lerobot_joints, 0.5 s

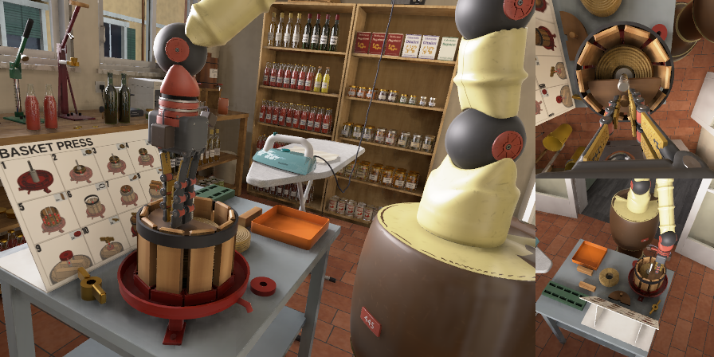R joints 14 12 30 92 0 45 -58, 575 -137 201, 0 0 -100, -69 73 0, 15. Torso joints 255. Base. Camera 644 467 460, -36 -89 -29, -93 34 11
{"j1.pos": 14.2, "j2.pos": 12.4, "j3.pos": 30.3, "j4.pos": 91.6, "j5.pos": -0.1, "j6.pos": 45.3, "j7.pos": -57.7, "grip.pos": 12, "t1.pos": 254.9, "forward.pos": 0.0, "left.pos": 0.0, "turn_left.pos": 0.0}

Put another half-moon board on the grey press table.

{"j1.pos": 14.8, "j2.pos": 6.8, "j3.pos": 25.8, "j4.pos": 91.8, "j5.pos": -0.1, "j6.pos": 55.1, "j7.pos": -55.3, "grip.pos": 0, "t1.pos": 255.0, "forward.pos": 0.0, "left.pos": -0.1, "turn_left.pos": 0.0}
